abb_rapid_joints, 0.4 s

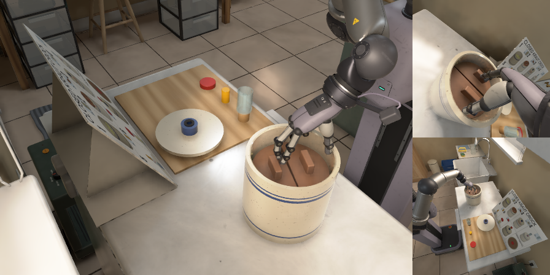R joints 150 -9 53 88 -57 -64 96, 463 129 166, -4 5 -100, 93 -36 -6, 77, tips 13 -2 105, 20 87 105, 5 88 105, -9 34 55. Torso joints 686. Base. Camera 875 481 684, -36 -64 -68, -86 51 -2
MoveAbsJ [150.0,-9.4,52.7,88.1,-56.8,-64.4,96.2], vmax, fine, tool0;
g_MoveTo 76.5;
Set_thumb [13.0,-1.8,105.4];
Set_index [19.7,86.5,105.2];
Set_middle [5.0,88.2,105.3];
Set_ring [-8.6,33.7,55.2];
Set_torso [685.9];
Set_base [0.0,0.0,0.0];

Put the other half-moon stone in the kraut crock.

MoveAbsJ [149.4,-10.2,51.3,85.5,-57.5,-65.2,94.2], vmax, fine, tool0;
g_MoveTo 80.6;
Set_thumb [12.1,-19.0,99.3];
Set_index [19.7,89.3,104.8];
Set_middle [5.0,89.5,105.0];
Set_ring [-8.6,33.8,55.5];
Set_base [0.0,0.1,0.0];
